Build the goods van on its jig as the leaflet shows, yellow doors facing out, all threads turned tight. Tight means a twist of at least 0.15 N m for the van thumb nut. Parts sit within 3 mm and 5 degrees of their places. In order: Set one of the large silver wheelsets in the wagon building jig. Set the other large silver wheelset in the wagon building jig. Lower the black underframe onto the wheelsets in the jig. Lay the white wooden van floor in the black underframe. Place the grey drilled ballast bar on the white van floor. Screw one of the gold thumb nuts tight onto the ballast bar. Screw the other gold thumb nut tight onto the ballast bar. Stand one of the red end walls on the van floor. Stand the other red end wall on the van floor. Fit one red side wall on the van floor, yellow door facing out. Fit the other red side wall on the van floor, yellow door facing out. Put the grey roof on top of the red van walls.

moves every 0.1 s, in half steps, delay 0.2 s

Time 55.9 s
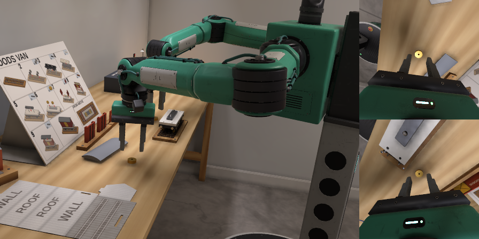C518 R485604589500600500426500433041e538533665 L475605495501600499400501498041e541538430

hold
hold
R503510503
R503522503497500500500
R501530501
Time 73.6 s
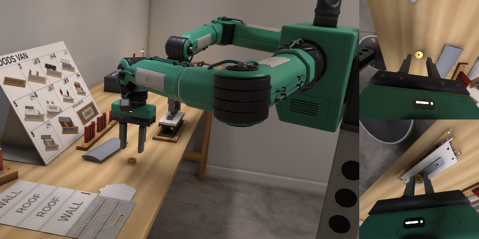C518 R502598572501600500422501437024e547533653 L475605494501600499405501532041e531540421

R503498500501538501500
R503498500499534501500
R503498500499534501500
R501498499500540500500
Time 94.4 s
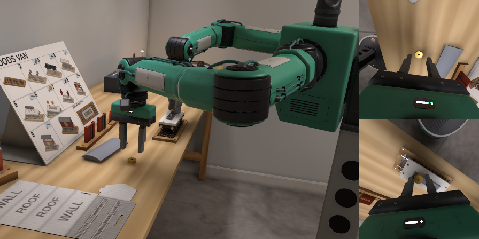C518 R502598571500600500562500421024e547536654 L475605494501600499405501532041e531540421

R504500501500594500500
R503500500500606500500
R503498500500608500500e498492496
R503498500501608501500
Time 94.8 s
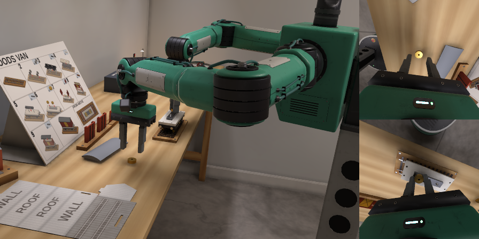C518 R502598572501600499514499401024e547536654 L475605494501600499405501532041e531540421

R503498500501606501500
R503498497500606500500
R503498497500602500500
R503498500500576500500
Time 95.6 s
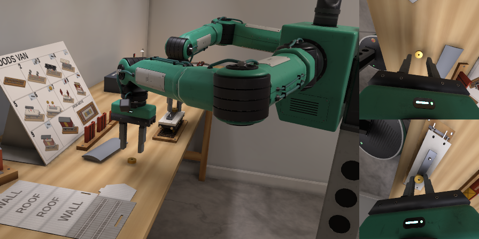C518 R503598572500600500406500466024e547533654 L475605494501600499405501532041e531540421

R504500498499540501500
R504498498499566501500e500490497
R503498500500588500500
R501498499500574500500
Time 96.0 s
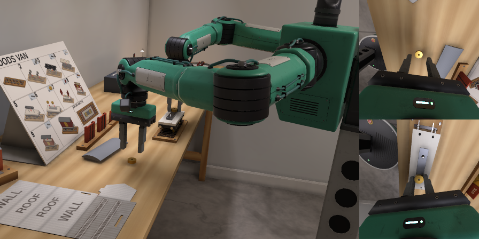C518 R503598572500600500400500498024e547532653 L475605494501600499405501532041e531540421

R503498500500548500500
R503498503501536501500
R503498503501536501500
R503498500500536500500
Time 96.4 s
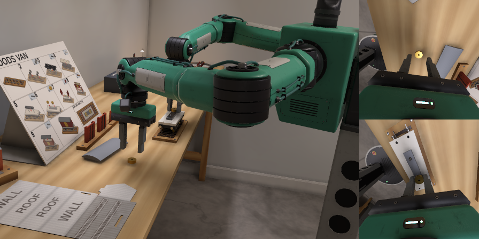C518 R503598571501600500410501543024e547531653 L475605494501600500405501532041e531540421

R503498500500540500500
R501498501500566500500
R501498501500592500500
R503498500500604500500
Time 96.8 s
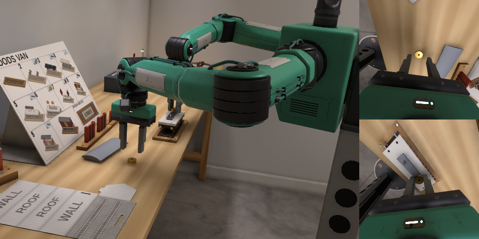C518 R503598572501600500430500572024e547530653 L475605494501600499405501532041e531540421

R503498500501602501500
R503498500501578501500
R503498500500550500500
R503498500499538501500
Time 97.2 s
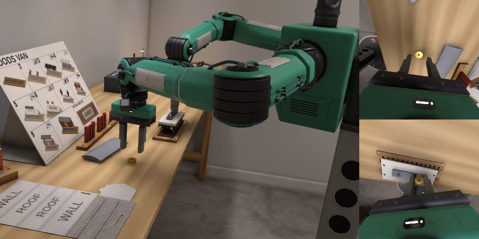C518 R502598572501600500498500600024e547528652 L475605494501600499405501532041e531540421

R503498500500486500500
hold
hold
hold
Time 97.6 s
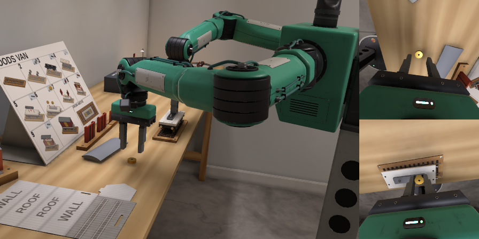C518 R502598572501600500506500600024e547528652 L475605494501600499405501532041e531540421

hold
R503500500500500500490
R503502500500502500500
R503502500500516500500
R503502500500532500500
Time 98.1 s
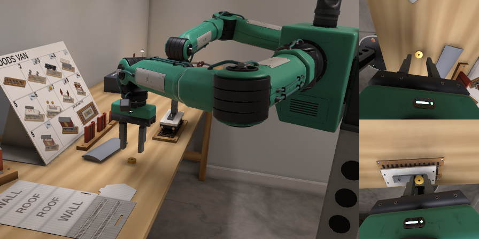C518 R502598572501600500505500600023e547528652 L475605494501600499405501532041e531540421

R501502501501538501500
R501502501501540501500
R503502500500542500500
R503502500500538500500
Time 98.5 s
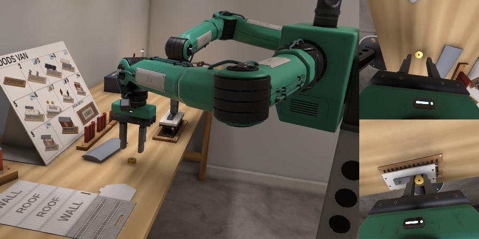C518 R503598572501600500528499596023e547527652 L475605494501600499405501532041e531540421

R503502500499524501500
hold
R501502499500504500500
hold
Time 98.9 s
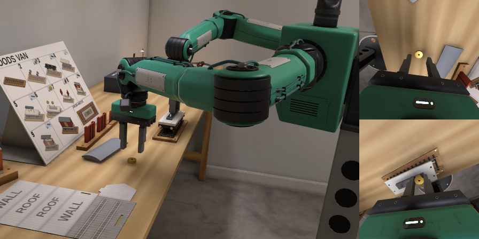C518 R503598572501600500547500588023e547527652 L475605494501600499405501532041e531540421

hold
R501500499
R501498499500498500500
R500498500500496500500
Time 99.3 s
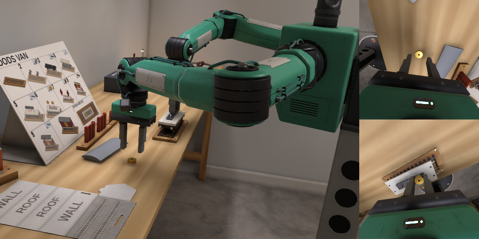C518 R503598572501600500548499588023e547527652 L475605494501600499405501532041e531540421

R501498501499494501500
R503498500499494501500
R503498500500498500514
hold
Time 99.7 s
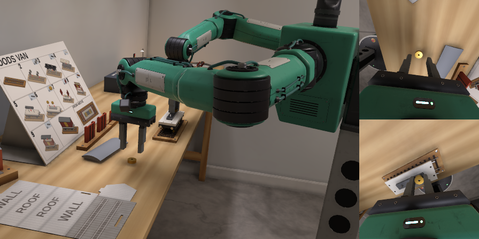C518 R502599572501600500544500590023e547527652 L475605494501600499405501532041e531540421

hold
hold
R502494504
R493470513500510500500 L503508503
R482448527500522500500 L503520503
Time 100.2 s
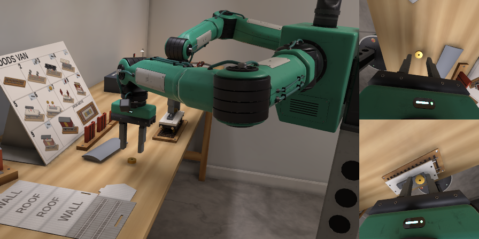C518 R502598572501600500544500590037e547527652 L475605494501600500405501532041e531540421

R457458556500540500500 L504528501
R435480582499556501500 L504530501
R426494595500568503500 L501526501
R424502596501572501484 L501518501
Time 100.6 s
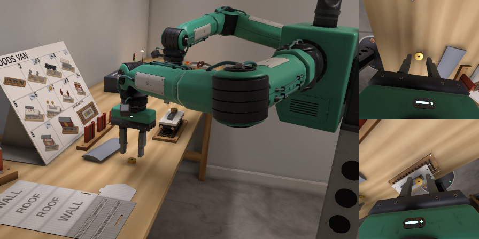C518 R495591581501600500564500577037e549523657 L475610494501600500405501532041e530541421

R424504594500574500500 L503508500
R426502592500574500500 L503500500500500500478
R428504589501570501500
R433506585501562501500
